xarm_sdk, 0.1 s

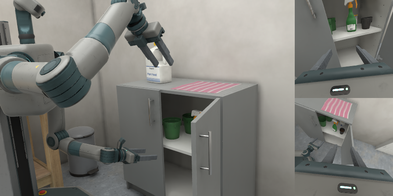R 625 -181 1003, 45 50 -74, 81 -58 10, 55. L 544 208 463, 79 55 -26, 57 -82 0, 101. Camera 573 -1174 1084, -1 98 -21, 100 0 -6
right.set_servo_cartesian([625.5, -181.3, 1002.5, 172.7, -41.8, 59.1])
right.set_gripper_position(366)
left.set_servo_cartesian([543.8, 208.5, 463.5, 179.9, -75.1, 34.8])
left.set_gripper_position(673)

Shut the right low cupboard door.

right.set_servo_cartesian([646.0, -170.0, 966.2, 175.8, -38.6, 45.1])
right.set_gripper_position(327)
left.set_servo_cartesian([482.6, 208.5, 432.9, 180.2, -75.2, 34.6])
